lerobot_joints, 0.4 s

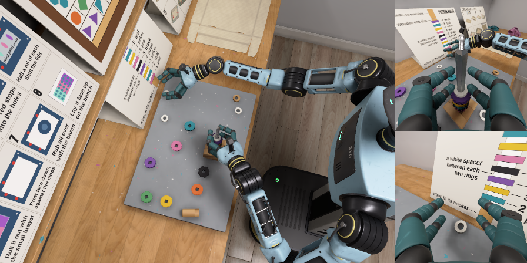R joints 40 9 -7 52 62 -38 33, 749 -183 78, 80 47 -37, 50 -86 0, 60, tips 19 -38 131, 19 38 131, -19 38 131, -19 -38 131. L joints 19 31 -35 124 39 -49 92, 498 0 184, 60 -71 -38, -76 -65 0, 21, tips 19 19 131, 19 -18 131, -19 -19 131, -19 19 131. Torso joints 685. Base. Camera 463 433 1264, 9 -37 -93, -97 -26 1
{"right_j1.pos": 39.9, "right_j2.pos": 9.2, "right_j3.pos": -6.6, "right_j4.pos": 51.7, "right_j5.pos": 62.1, "right_j6.pos": -37.8, "right_j7.pos": 33.2, "right_grip.pos": 53, "right_thumb_x.pos": 18.6, "right_thumb_y.pos": -38.1, "right_thumb_z.pos": 131.1, "right_index_x.pos": 18.6, "right_index_y.pos": 37.8, "right_index_z.pos": 131.1, "right_middle_x.pos": -18.6, "right_middle_y.pos": 37.7, "right_middle_z.pos": 130.7, "right_ring_x.pos": -18.6, "right_ring_y.pos": -38.2, "right_ring_z.pos": 131.3, "left_j1.pos": 19.2, "left_j2.pos": 30.8, "left_j3.pos": -35.0, "left_j4.pos": 124.1, "left_j5.pos": 39.2, "left_j6.pos": -48.7, "left_j7.pos": 91.6, "left_grip.pos": 19, "left_thumb_x.pos": 18.6, "left_thumb_y.pos": 18.6, "left_thumb_z.pos": 131.3, "left_index_x.pos": 18.6, "left_index_y.pos": -18.5, "left_index_z.pos": 131.2, "left_middle_x.pos": -18.6, "left_middle_y.pos": -19.3, "left_middle_z.pos": 131.2, "left_ring_x.pos": -18.6, "left_ring_y.pos": 18.9, "left_ring_z.pos": 131.1, "t1.pos": 685.3, "forward.pos": 0.0, "left.pos": 0.0, "turn_left.pos": 0.0}

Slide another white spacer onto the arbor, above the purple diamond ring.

{"right_j1.pos": 39.9, "right_j2.pos": 9.2, "right_j3.pos": -6.6, "right_j4.pos": 51.6, "right_j5.pos": 62.1, "right_j6.pos": -37.7, "right_j7.pos": 33.2, "right_grip.pos": 54, "right_thumb_x.pos": 18.6, "right_thumb_y.pos": -38.2, "right_thumb_z.pos": 131.1, "right_index_x.pos": 18.6, "right_index_y.pos": 37.7, "right_index_z.pos": 131.0, "right_middle_x.pos": -18.6, "right_middle_y.pos": 37.9, "right_middle_z.pos": 130.7, "right_ring_x.pos": -18.6, "right_ring_y.pos": -38.4, "right_ring_z.pos": 131.3, "left_j1.pos": 18.7, "left_j2.pos": 30.8, "left_j3.pos": -35.3, "left_j4.pos": 123.7, "left_j5.pos": 38.9, "left_j6.pos": -48.0, "left_j7.pos": 91.3, "left_grip.pos": 21, "left_thumb_x.pos": 18.6, "left_thumb_y.pos": 21.7, "left_thumb_z.pos": 131.3, "left_index_x.pos": 18.6, "left_index_y.pos": -21.6, "left_index_z.pos": 131.2, "left_middle_x.pos": -18.6, "left_middle_y.pos": -13.2, "left_middle_z.pos": 129.2, "left_ring_x.pos": -18.6, "left_ring_y.pos": 13.3, "left_ring_z.pos": 129.0, "t1.pos": 685.3, "forward.pos": 0.0, "left.pos": -0.2, "turn_left.pos": 0.0}
